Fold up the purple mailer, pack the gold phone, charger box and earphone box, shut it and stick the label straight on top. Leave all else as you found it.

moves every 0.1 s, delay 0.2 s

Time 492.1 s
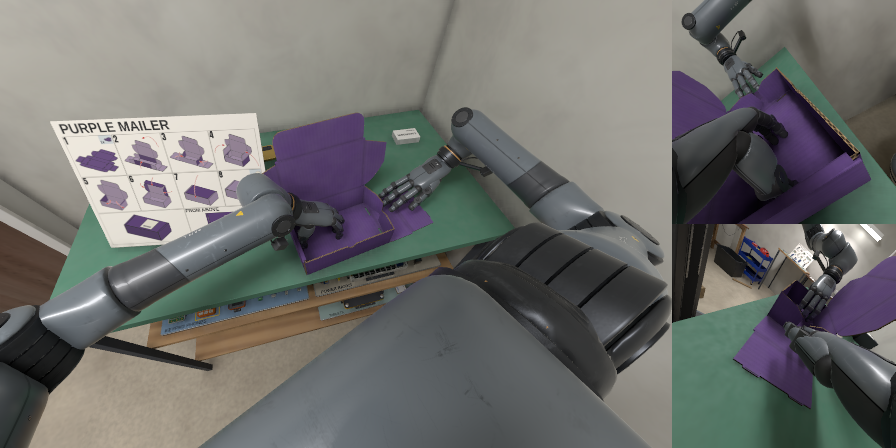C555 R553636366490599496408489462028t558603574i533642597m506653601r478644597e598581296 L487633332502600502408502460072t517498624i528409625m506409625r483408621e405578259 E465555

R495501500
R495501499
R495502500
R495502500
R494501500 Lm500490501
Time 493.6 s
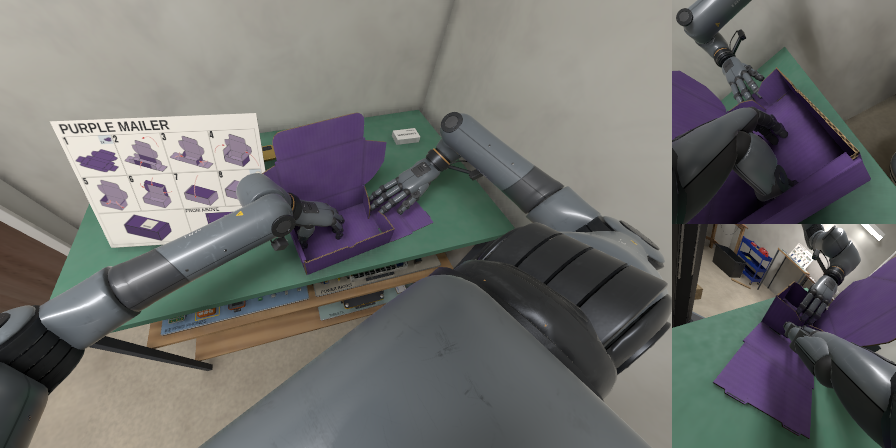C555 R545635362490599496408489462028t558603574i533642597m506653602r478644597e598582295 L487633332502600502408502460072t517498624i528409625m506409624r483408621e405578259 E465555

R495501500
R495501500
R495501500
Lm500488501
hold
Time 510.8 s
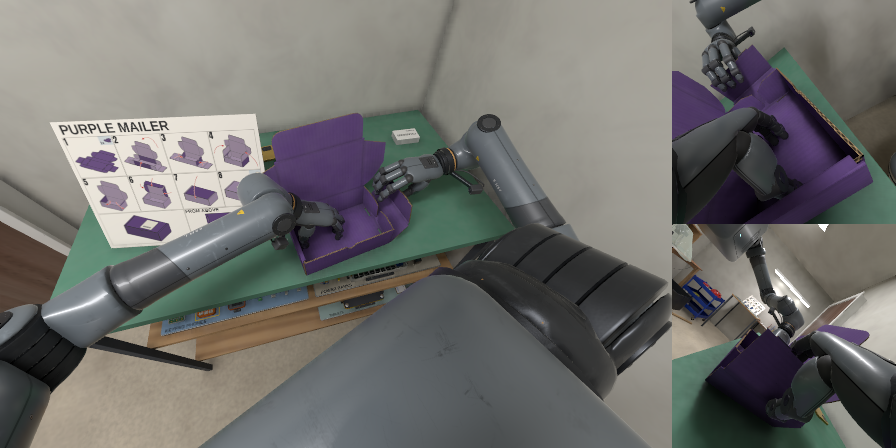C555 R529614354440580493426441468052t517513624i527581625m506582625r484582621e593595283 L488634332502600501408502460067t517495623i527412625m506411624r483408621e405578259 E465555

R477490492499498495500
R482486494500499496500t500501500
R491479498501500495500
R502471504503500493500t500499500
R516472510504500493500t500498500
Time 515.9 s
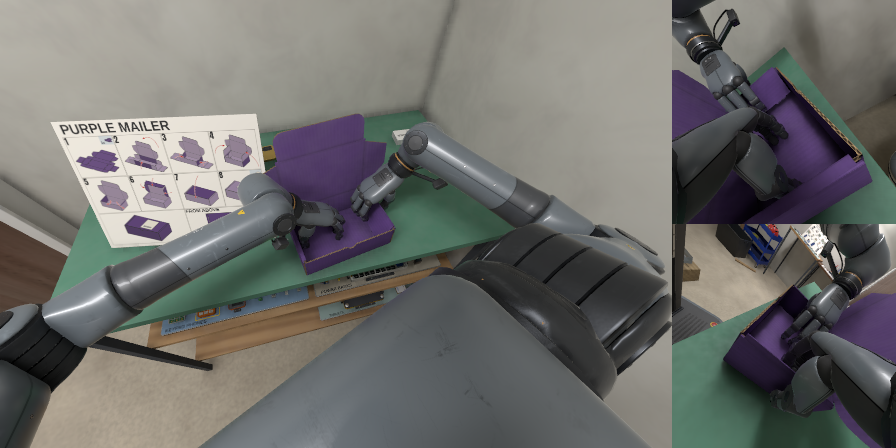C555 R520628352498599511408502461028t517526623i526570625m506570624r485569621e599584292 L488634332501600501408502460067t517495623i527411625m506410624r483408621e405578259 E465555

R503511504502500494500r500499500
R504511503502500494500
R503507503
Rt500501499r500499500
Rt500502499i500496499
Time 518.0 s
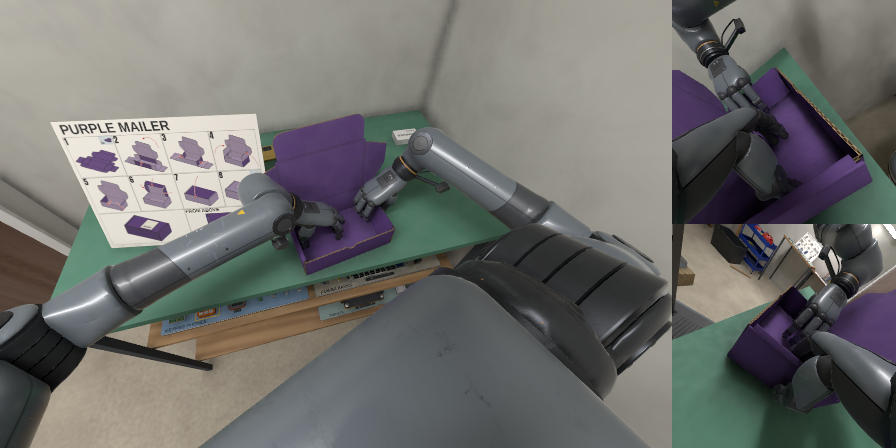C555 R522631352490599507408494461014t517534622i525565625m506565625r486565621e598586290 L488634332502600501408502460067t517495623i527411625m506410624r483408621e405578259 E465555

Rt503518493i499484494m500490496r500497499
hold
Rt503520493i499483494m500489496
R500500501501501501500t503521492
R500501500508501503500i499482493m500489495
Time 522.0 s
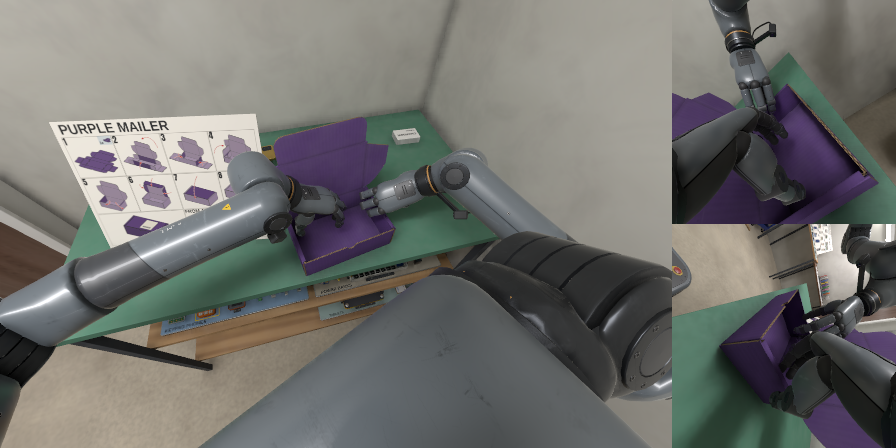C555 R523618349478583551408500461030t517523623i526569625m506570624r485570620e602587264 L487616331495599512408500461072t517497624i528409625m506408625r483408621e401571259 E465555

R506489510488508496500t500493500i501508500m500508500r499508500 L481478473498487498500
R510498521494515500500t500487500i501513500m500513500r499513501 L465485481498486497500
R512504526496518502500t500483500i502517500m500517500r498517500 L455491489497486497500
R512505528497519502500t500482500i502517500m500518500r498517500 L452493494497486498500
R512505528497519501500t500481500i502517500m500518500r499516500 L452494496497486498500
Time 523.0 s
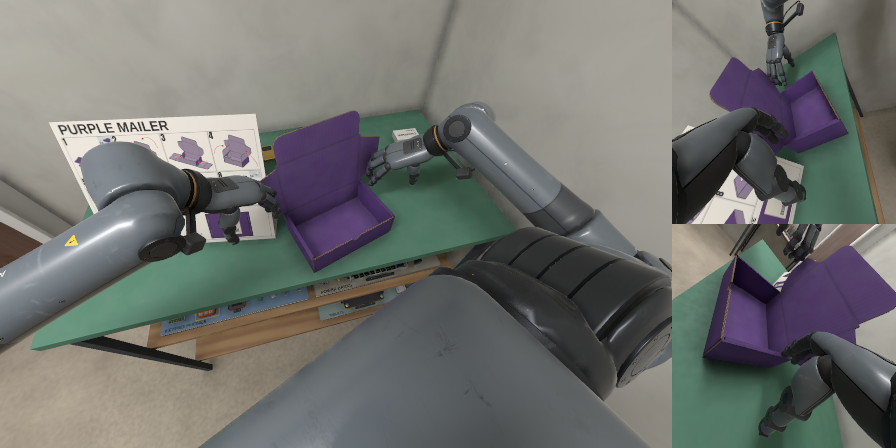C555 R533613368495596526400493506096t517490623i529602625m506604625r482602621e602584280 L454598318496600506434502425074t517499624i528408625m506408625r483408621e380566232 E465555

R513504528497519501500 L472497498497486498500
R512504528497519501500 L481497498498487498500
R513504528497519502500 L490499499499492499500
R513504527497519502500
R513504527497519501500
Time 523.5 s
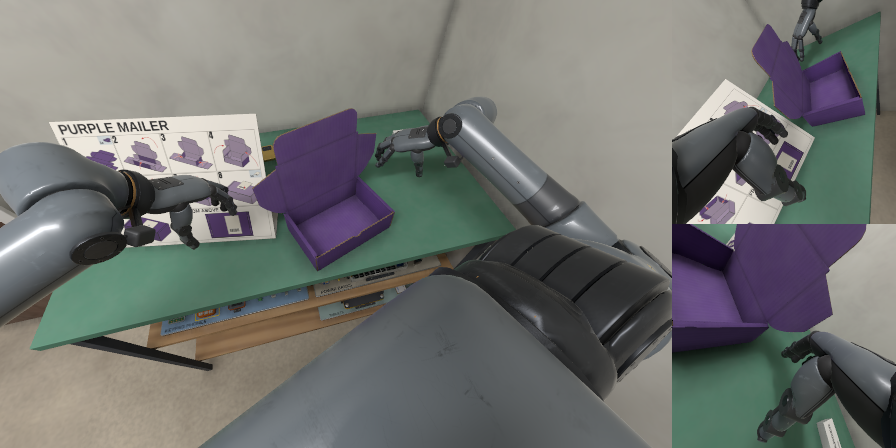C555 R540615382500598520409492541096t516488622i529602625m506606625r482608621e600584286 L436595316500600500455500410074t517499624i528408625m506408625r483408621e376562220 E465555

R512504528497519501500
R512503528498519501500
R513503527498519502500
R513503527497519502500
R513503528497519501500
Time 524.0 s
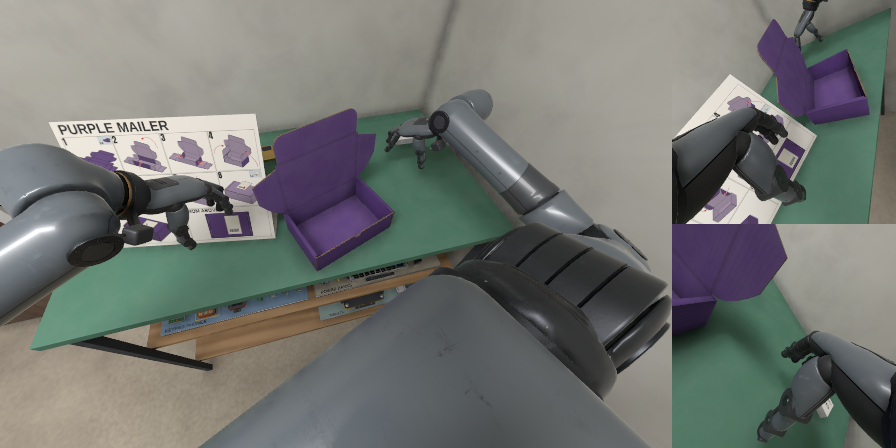C555 R547617397503599513430492571096t516488622i529602625m506607625r482608621e596585293 L436595316500600500458500409074t517499624i528408625m506408625r483408621e376562220 E465555

R513504528497519501500
R512504527497519501500
R511503524497519501500
R510502521497519501500
R508502516497519502500
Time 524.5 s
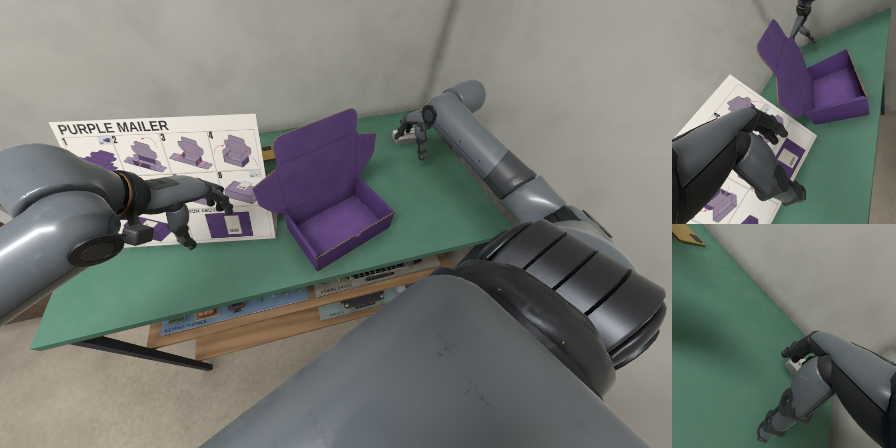C555 R554619412502600506459496591096t516488622i529602625m506607625r482608621e590586303 L436595316500600500457500409074t517499624i528408625m506408625r483408621e376562220 E465555

R505501511497517502500
R502500506499511501500
R501500502
hold
hold
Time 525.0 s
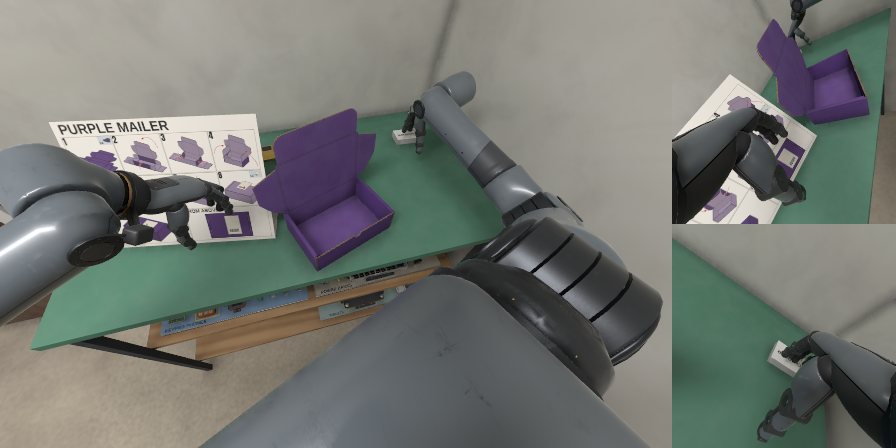C555 R558620420499600500489500599096t516488622i529602625m506607625r482608621e585586310 L436595316500600500457500409074t517499624i528408625m506408625r483408621e376562220 E465555

hold
hold
R499500499 L499500499
R500499498 L499499497
R500499498
hold
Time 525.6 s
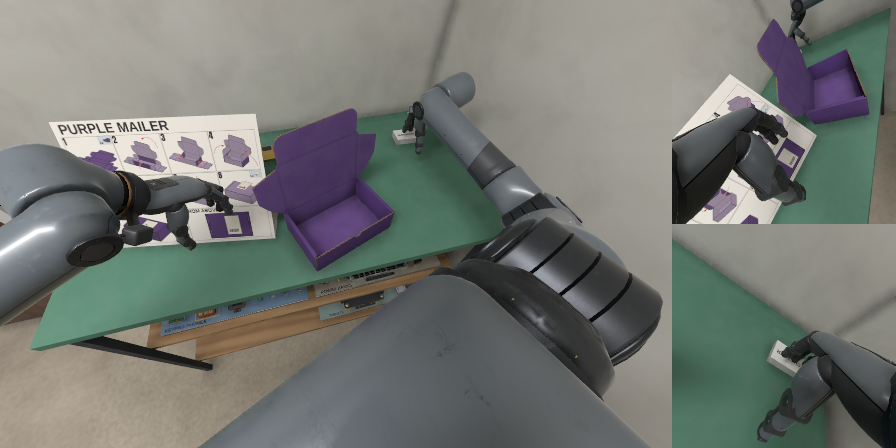C555 R558620419500600500489500599096t516488622i529602625m506607625r482608621e585586310 L435595315500600500457500409074t517499624i528408625m506408625r483408621e376562220 E465555

hold
hold
hold
hold
hold
hold
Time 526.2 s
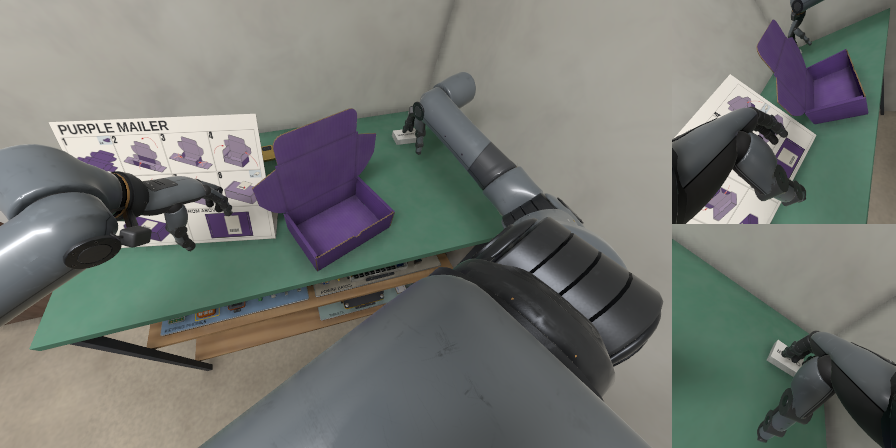C555 R558620419500600500489500599096t516488622i529602625m506607625r482608621e585586309 L435595315500600500457500409074t517499624i528408625m506408625r483408621e376562219 E465555

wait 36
Re504494501
Re513481501
R501499500e520468502
Re520462503
R502499500500500500500e516460504
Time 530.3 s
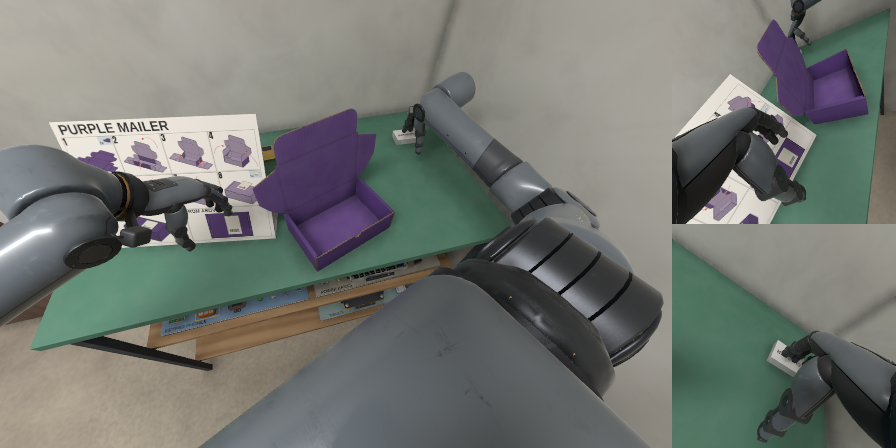C555 R558620419500600500489500599096t516488622i529603625m506607625r482608621e587583309 L435595315500600500457500410074t517499624i528408625m506408625r483408621e376562219 E465555

Re512459504
Re508459505
Re504460506
R501499500e500461507
Re498466507
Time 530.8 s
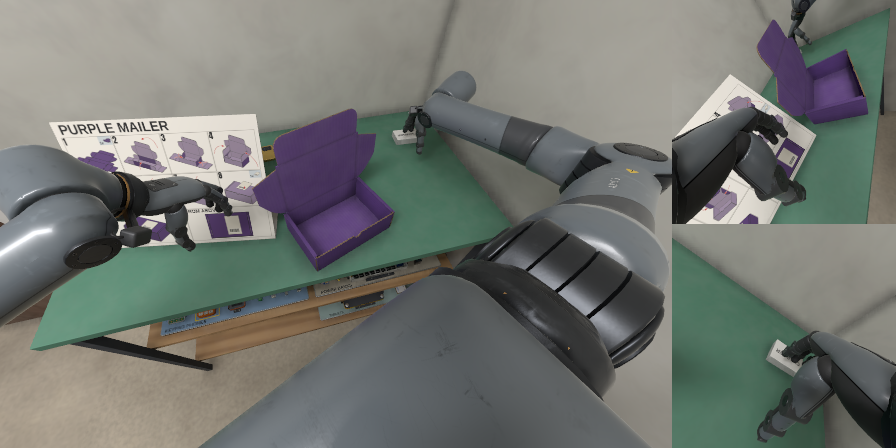C555 R558620419500600500488500599096t516488622i529603624m506607625r482608621e595562312 L435595315500600500457500409074t517499624i528408625m506408625r483408621e376562219 E465555

R501499500e496470505
Re495476505
R500498501e494478505
Re494482505
Re494486505
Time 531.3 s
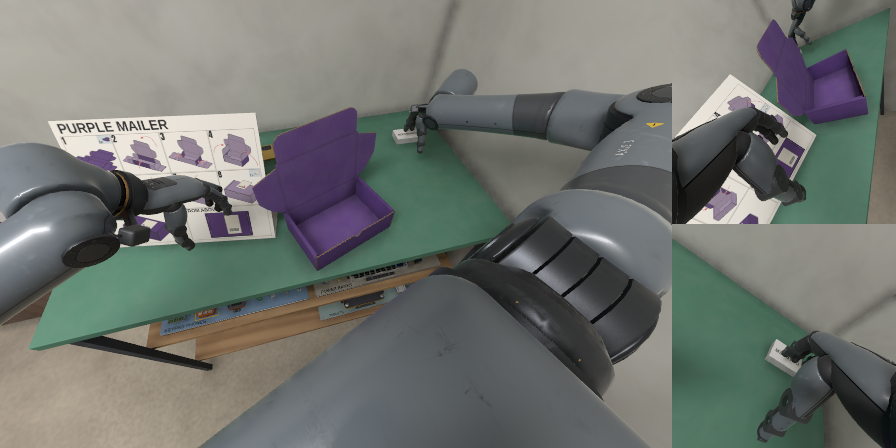C555 R558619419500600499488501599096t516488622i529603624m506607625r482608621e594544315 L435595315500600500457500409074t517499624i528408625m506408625r483408621e376561219 E465555

R500500500500501499500
Re496490502
R500500499500500500500
Re496490502
hold
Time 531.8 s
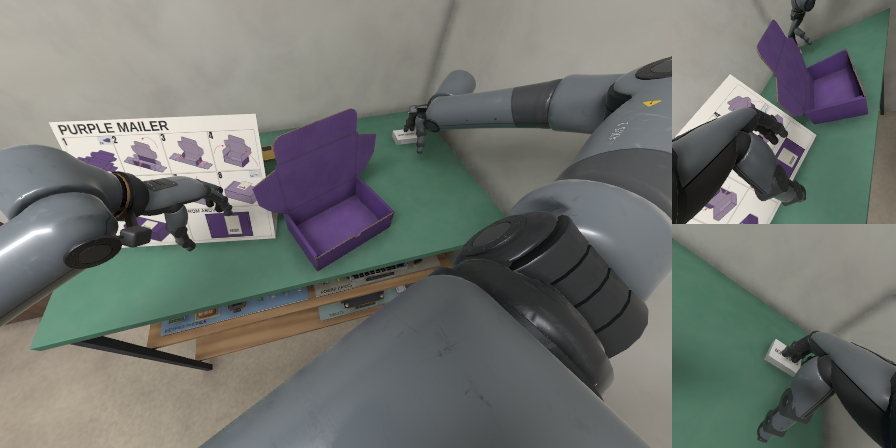C555 R558620419500600499489501599096t516488622i529603624m506607625r482608621e591538317 L435595315500600500457500409074t517499624i528408625m506408625r483408621e376562219 E465555

Re496492502
hold
Re496492502
hold
hold
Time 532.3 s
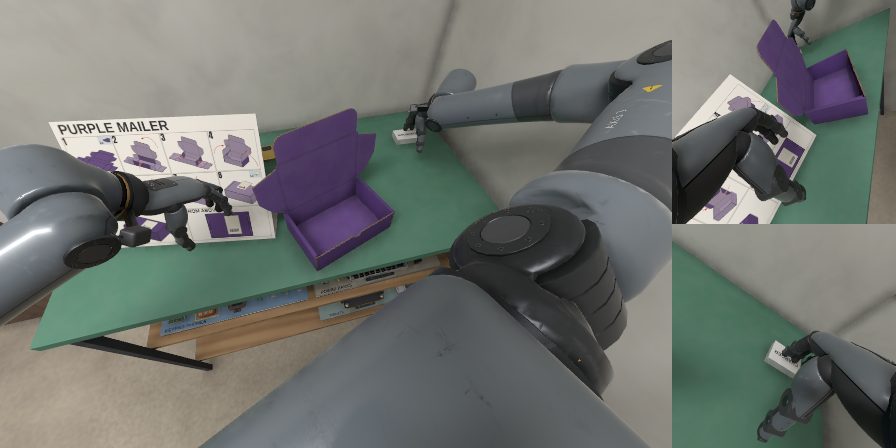C555 R558620419500600499489500599096t516488622i529604624m506607625r482608621e589533318 L435595315500600500457500410074t517499624i528408625m506408625r483408621e376562219 E465555

R502501499
hold
hold
R500500500
hold
R500498500 L500498500
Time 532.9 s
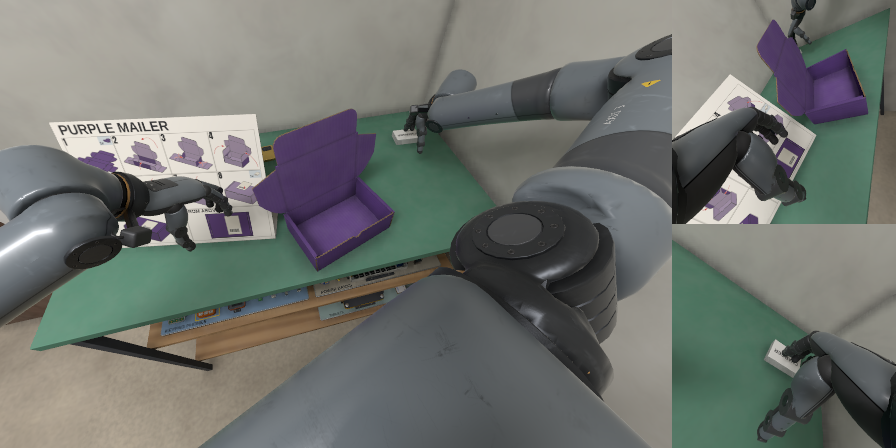C555 R558620419500600499489501599096t516488622i529604624m506607625r482608621e588532319 L435595315500600500457500409074t517499624i528408625m506408625r483408621e376562219 E465555

R500492500e500492500 L500492500e500492500
R500484500e500484500 L500484499e500484500
R500477499e501479499 L500477499e500479500
R500473499e501477498 L500474499e500477501
R500475500e500477499 L500475500e500477501
R499479500e500479500 L500479500e500479500
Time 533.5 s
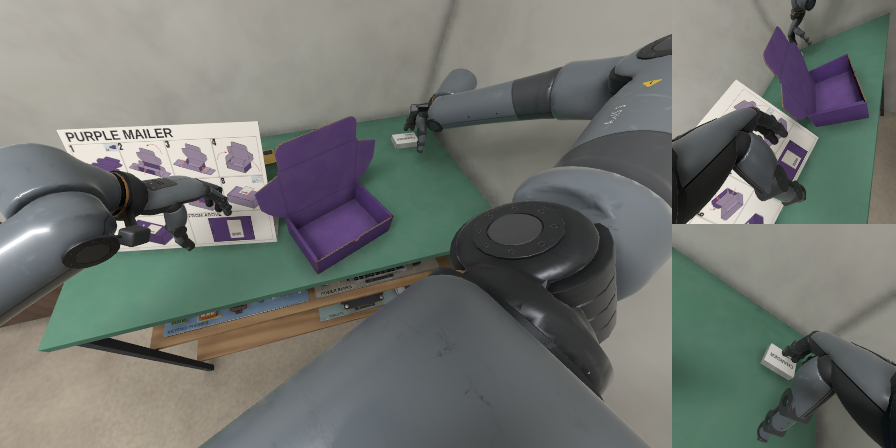C555 R558619419500600499489500599096t516488622i529604624m506607625r482608621e589532318 L435594315500600500457500409074t517499624i528408625m506408625r483408621e376561219 E465555

R500481500e500479500 L500481500e500479500
R500484500e499481501 L500484500e500481499
R500490500e499487502 L500491500e500487499
hold
R500500500 L500500500
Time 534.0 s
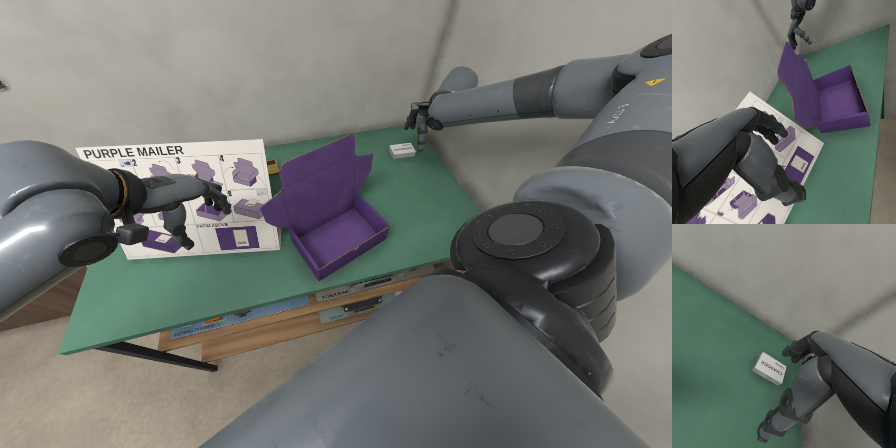C555 R558619419500600499489501599096t516488622i529604624m506607625r482608621e589532318 L435594315500600500457500410074t517499624i528408625m506408625r483408621e376561219 E465555

hold
hold
hold
B500500505
B501500517
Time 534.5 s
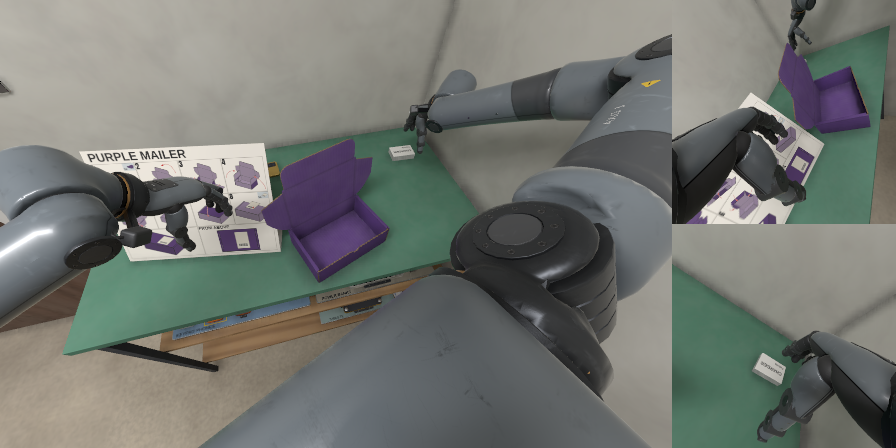C555 R558620419500600499489501599096t516488622i529604624m506607625r482608621e588532318 L435595315500600500457500410074t517499624i528408625m506408625r483408621e376562219 E465555

B502500533
R497500501 L498500499 B503500548
R495499501 B504500559
L497500499 B505500567
B505500572
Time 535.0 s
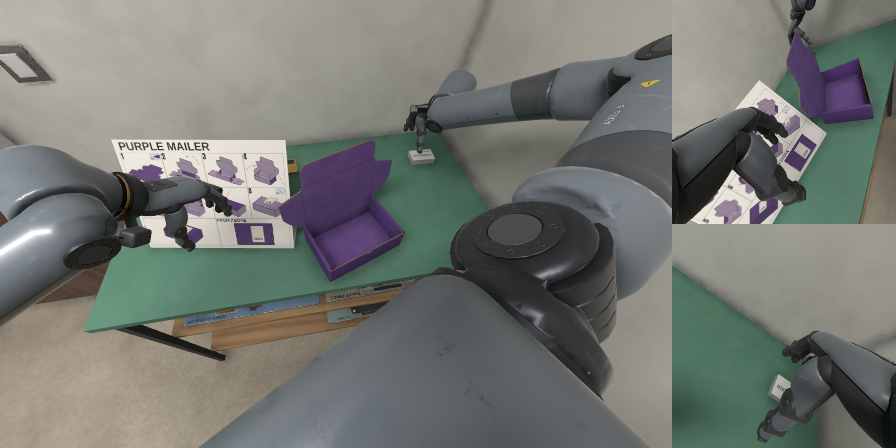C555 R558620419499600499489501599096t516488622i529604624m506607625r482608621e590532316 L435595315500600500457500409074t517499624i528408625m506408625r483408621e376561221 E465555

B505500574
R500500499 B505500573
B505500568
B504500560
B503500550
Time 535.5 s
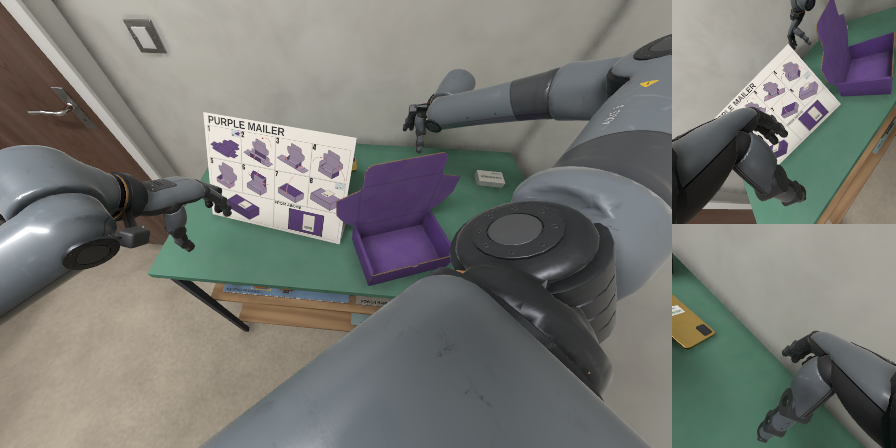C555 R557620419500600499489501599096t516488622i529604624m506607625r482608621e591532316 L435595315500600500457500409074t517499624i528408625m506408625r483408621e376561222 E465555

R502499499 B502500537
R503499499 B502500522
L502499500
R503501500 L503500501
L502500501
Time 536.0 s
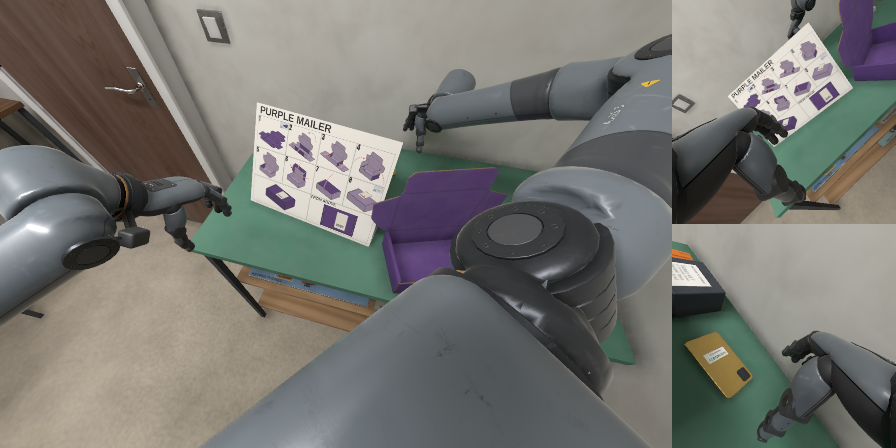C555 R558619419500600499489501599096t517488622i529604624m506607625r482608621e589532319 L435595315500600500457500410074t517499624i528408625m506408625r483408621e376561219 E465555

hold
hold
hold
R500499500
hold
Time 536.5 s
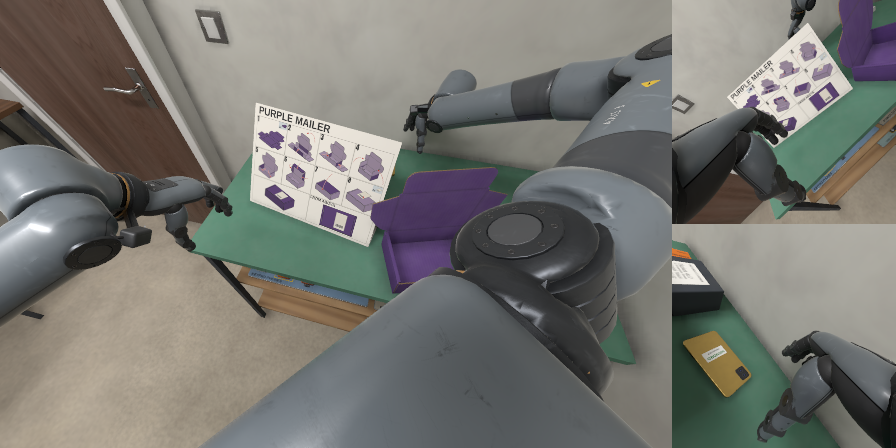C555 R558620419500600499489501599096t516488622i529604624m506607625r482608621e588532319 L435595315500600500457500410074t517499624i528408625m506408625r483408621e376562219 E465555

hold
hold
hold
hold
hold
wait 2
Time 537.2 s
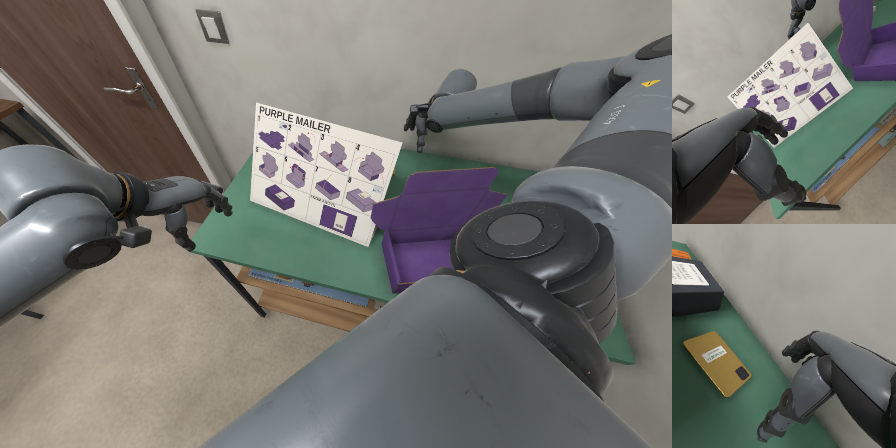C555 R558620419500600499489501599096t516488622i529604624m506607625r482608621e588532318 L435595315500600500457500410074t517499624i528408625m506408625r483408621e376562219 E465555

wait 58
Re498497501
hold
Re497494501
hold
Re496494502
hold
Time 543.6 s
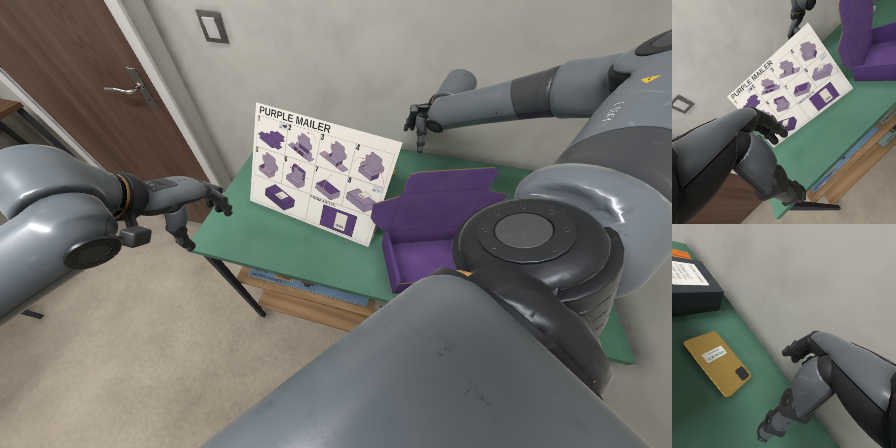C555 R558620419500600499489501599096t516488622i529604624m506607625r482608621e588531319 L435595315500600500457500410074t517499624i528408625m506408625r483408621e376561219 E465555

Re496494502
hold
hold
R501500499
hold
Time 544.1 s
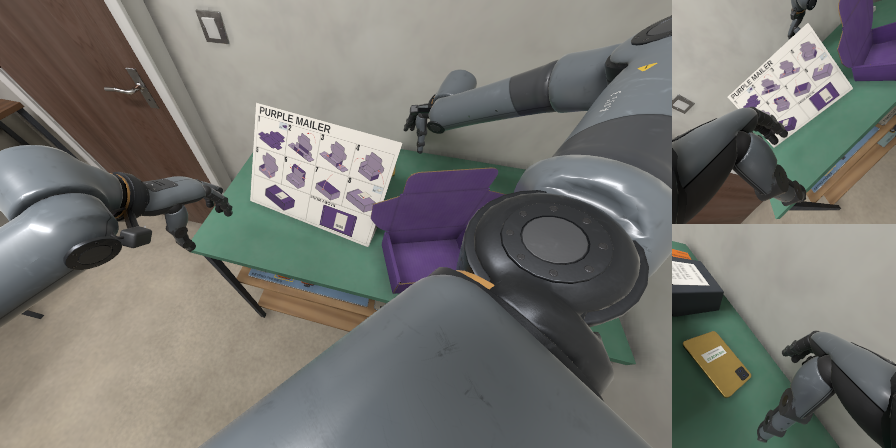C555 R558620419499600500489500599096t516488622i529604624m506607625r482608621e586528320 L435595315500600500457500410074t517499624i528408625m506408625r483408621e376562219 E465555

R500500500
hold
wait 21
Rr501492501
Rr503464496
Rr505439472
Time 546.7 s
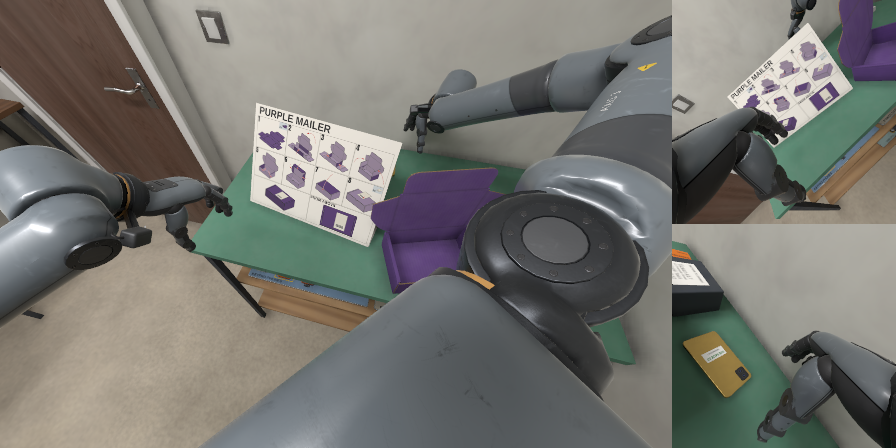C555 R558620419499600499489501599096t516488622i529604624m506607625r482608621e586529320 L435595315500600500457500410074t517499624i528408625m506408625r483408621e376562219 E465555

Rr504443448
Rr502469450
Rr500492470
Rr500500491
Rr500500498
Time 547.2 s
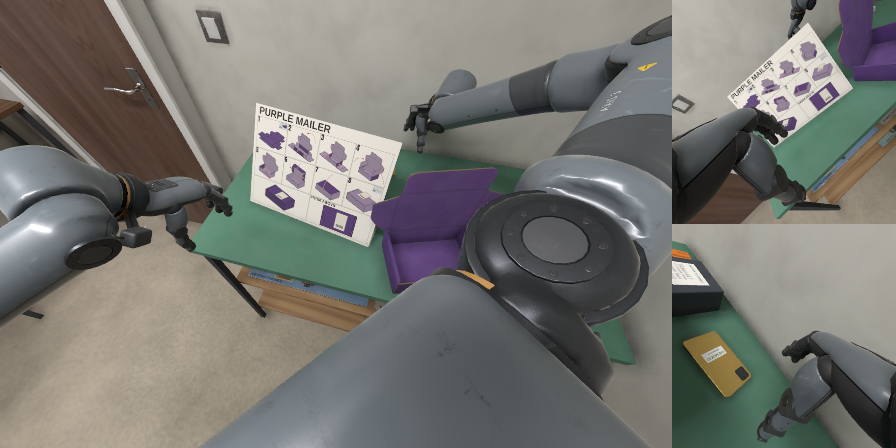C555 R558620419499600499489501599096t516488622i529604624m506607625r487540577e586529320 L435595315500600500457500410074t517499624i528408625m506408625r483408621e376562219 E465555

R493509503r500500499
R481524508
R473535512501500500500
R470538514501500499500
R473536512
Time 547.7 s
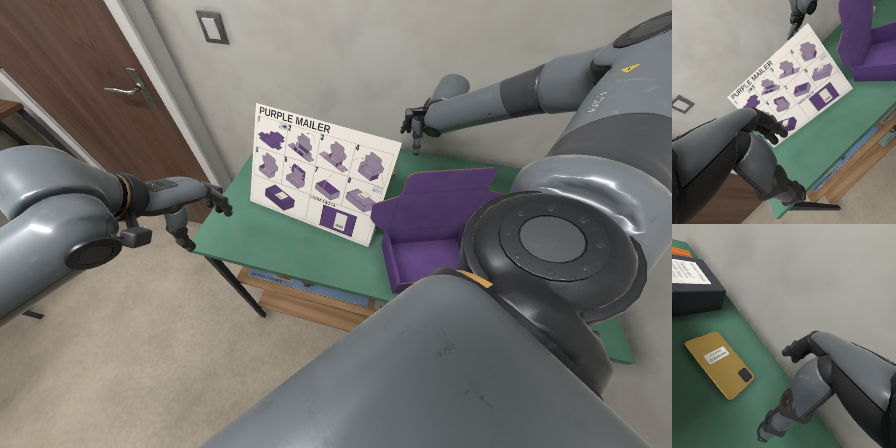C555 R554624421499600499489501599096t516488622i529604624m506607625r487540567e582530324 L435595315500600500457500410074t517499624i528408625m506408625r483408621e376562219 E465555

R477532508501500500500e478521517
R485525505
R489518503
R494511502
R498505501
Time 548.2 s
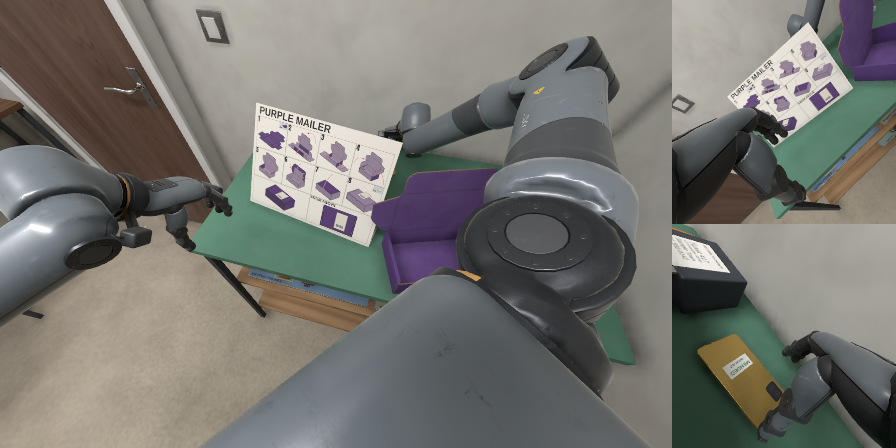C555 R542643426500600499489501599096t516488622i529604624m506607625r487540567e571541334 L435595315500600500457500409074t517499624i528408625m506408625r483408621e376562219 E465555

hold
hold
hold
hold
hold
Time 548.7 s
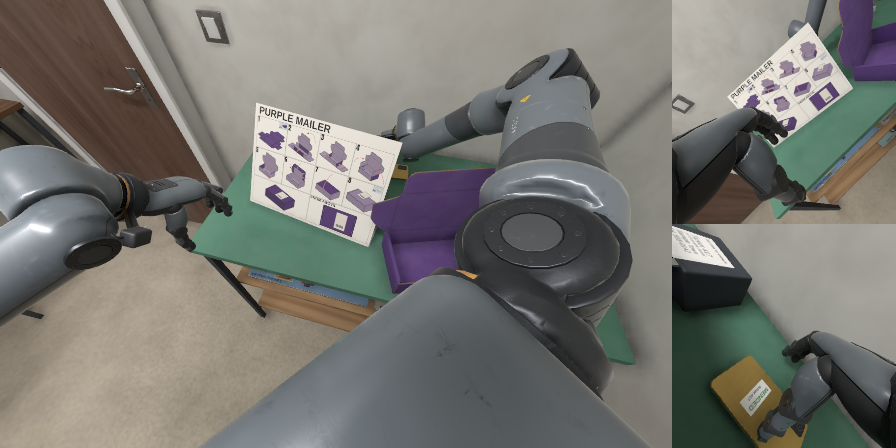C555 R540646426500600500489500599096t516488622i529604624m506607625r487540567e569544335 L435595315500600500457500409074t517499624i528408625m506408625r483408621e376562219 E465555

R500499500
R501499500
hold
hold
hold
